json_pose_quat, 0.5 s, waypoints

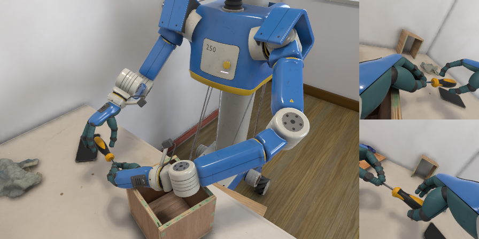R 638 -108 862, 30 18 -94, 92 -30 24, 46, tips 15 16 124, 24 77 125, 7 78 125. L 670 1 859, -28 -88 -38, -95 31 -2, 0, tips 16 -42 124, 23 -51 125, 7 -54 126. Base. Camera 1004 483 1443, -64 -49 -59, -61 79 0
{"right": {"position": [0.638, -0.108, 0.862], "rotation": [0.019, 0.787, 0.590, 0.178], "gripper": 0.046, "thumb": [0.015, 0.016, 0.124], "index": [0.024, 0.077, 0.125], "middle": [0.007, 0.078, 0.125]}, "left": {"position": [0.670, 0.001, 0.859], "rotation": [0.447, 0.483, -0.676, 0.332], "gripper": 0.000, "thumb": [0.016, -0.042, 0.124], "index": [0.023, -0.051, 0.125], "middle": [0.007, -0.054, 0.126]}, "base": [0.000, 0.000, 0.000]}

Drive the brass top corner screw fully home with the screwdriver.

{"right": {"position": [0.637, -0.110, 0.859], "rotation": [0.291, 0.675, 0.570, 0.367], "gripper": 0.045, "thumb": [0.015, 0.017, 0.124]}, "left": {"position": [0.669, 0.000, 0.852], "rotation": [0.463, 0.481, -0.664, 0.337], "thumb": [0.016, -0.048, 0.122], "index": [0.023, -0.050, 0.125], "middle": [0.006, -0.050, 0.124]}}
